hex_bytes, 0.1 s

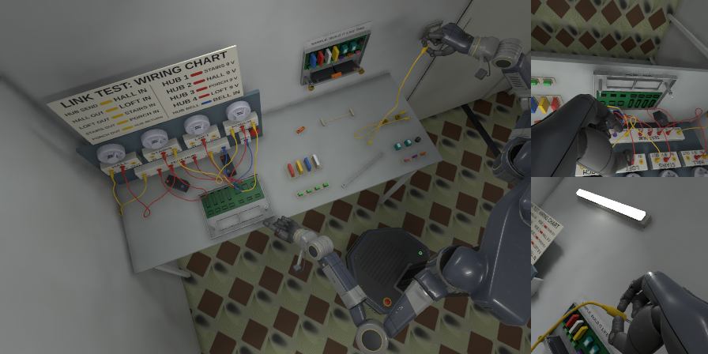R 501 893 798, -61 72 33, -63 -70 33, 0, tips 18 35 106, 19 56 108, 7 45 63, -10 43 56, -22 42 51. L -28 1233 280, -89 0 45, -12 -97 -23, 16, tips 15 -25 125, 15 -69 126, 7 -44 74, -10 -40 66, -21 -39 59. Base. Camera 1474, -3 93 36, 100 3 0

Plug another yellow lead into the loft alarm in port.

8067CD83380A800804FFF800800800800800800800800800800800800800800800800800800800800800D4A800800800800800800800800800800800800800800800800800800
